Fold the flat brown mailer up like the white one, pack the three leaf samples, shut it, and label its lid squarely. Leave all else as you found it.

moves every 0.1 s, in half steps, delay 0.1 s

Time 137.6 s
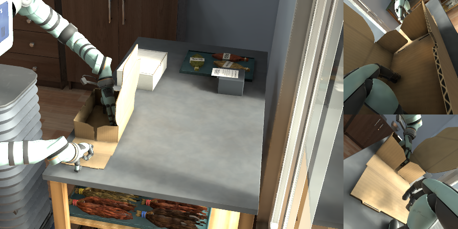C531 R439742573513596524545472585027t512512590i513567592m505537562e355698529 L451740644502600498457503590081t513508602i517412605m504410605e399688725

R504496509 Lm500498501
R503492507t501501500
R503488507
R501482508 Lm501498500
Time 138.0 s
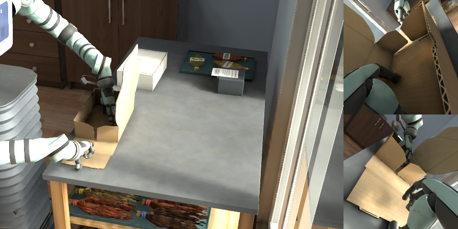C531 R439741575513596524545473585029t512510591i513567592m505537562e355698529 L451740644502600498457503590081t513508602i517412605m503411606e399688725

R501476508t501503499 Lm501497500
R502474512
R504468516t502504499
R504464522t502504498
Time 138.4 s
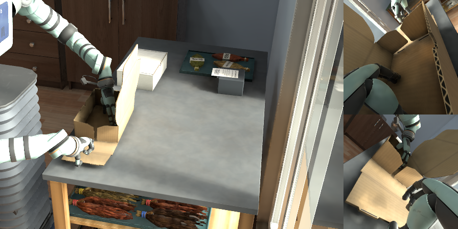C531 R439737575513596524545473585029t512510591i513567592m505537562e355697528 L451740644502600498457503590081t513508602i517412605m503411605e399688725

R505464530t502505498
R507466536 Lm501497501
R506472538
R506482532t502504499 Lm502496501
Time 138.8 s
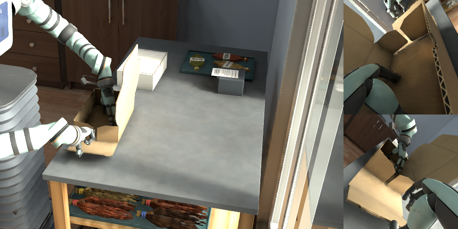C531 R440729579513596524545473585028t513511590i513567592m505537562e358696526 L450740644502600498457502590081t513508602i517412605m503411605e399688725

R501498502t502503499 Lt501499501
R497512469
R494526457t501500500 Lt501499500
R493536460t499497501
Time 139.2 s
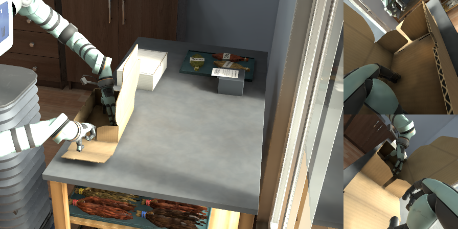C531 R440728579513596524545473585024t515515589i513567592m505537562e358695526 L451740644502600498457502590081t514507603i517412605m504410605e399688725

R495546470 Lm501496500
R497548482
R499530492
Lm500497500
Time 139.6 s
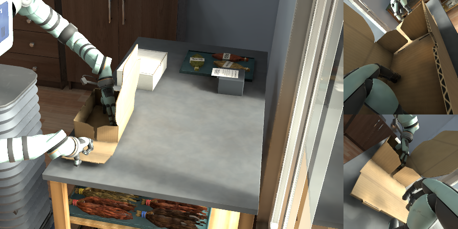C531 R439738573513596525545472585027t514512590i513567592m505537562e355696526 L451740644502600498457502590081t514507602i517412605m504410605e399688725

R500500500
hold
Lm500497501
Lt500499500
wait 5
